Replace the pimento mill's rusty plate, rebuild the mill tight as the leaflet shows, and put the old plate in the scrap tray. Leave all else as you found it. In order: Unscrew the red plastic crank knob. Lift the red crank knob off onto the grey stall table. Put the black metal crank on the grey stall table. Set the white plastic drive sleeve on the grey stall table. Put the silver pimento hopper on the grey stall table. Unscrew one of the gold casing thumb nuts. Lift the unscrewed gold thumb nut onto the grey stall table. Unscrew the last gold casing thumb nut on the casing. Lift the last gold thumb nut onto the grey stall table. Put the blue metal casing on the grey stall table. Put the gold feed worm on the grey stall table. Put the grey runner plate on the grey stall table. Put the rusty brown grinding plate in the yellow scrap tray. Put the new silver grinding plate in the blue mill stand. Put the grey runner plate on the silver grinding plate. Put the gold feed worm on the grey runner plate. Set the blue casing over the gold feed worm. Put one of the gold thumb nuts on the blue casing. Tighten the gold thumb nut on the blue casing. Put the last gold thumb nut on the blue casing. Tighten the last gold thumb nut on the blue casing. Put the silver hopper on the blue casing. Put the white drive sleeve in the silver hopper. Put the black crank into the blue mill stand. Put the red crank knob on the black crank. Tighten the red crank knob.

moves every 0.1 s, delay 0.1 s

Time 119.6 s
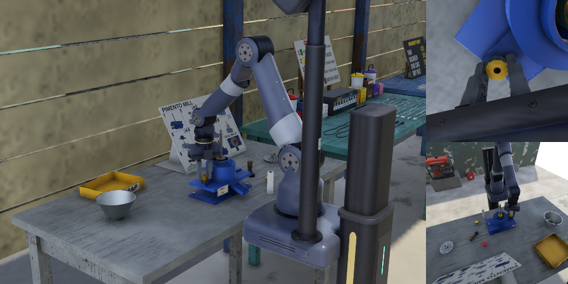C517 R490681734499600500590501544026e533560696

R502500499500447498500
R502500499500447498500
R502500499501447499500
R502500499501447499500
R502500499501447499500
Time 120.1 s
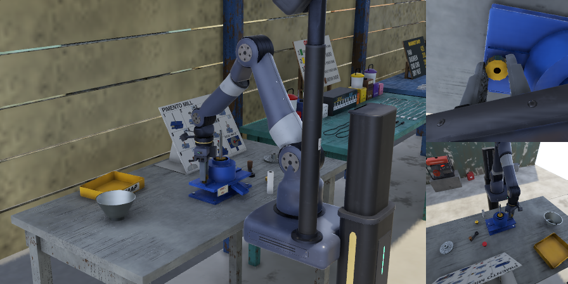C517 R490681734499600499512501599026e533560696

R502500499501447499500
R502500500501451499500
R502500500501469499500
R502500500501488500500
hold
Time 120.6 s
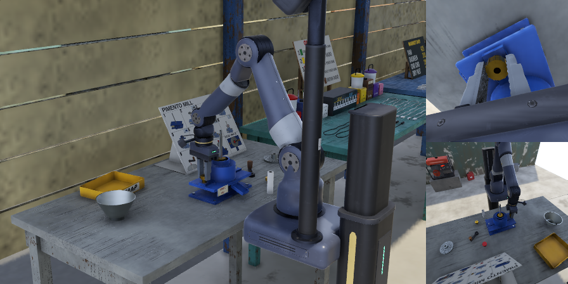C517 R490681734500600500433500574026e532560696

hold
R502500500501500500511
hold
hold
hold
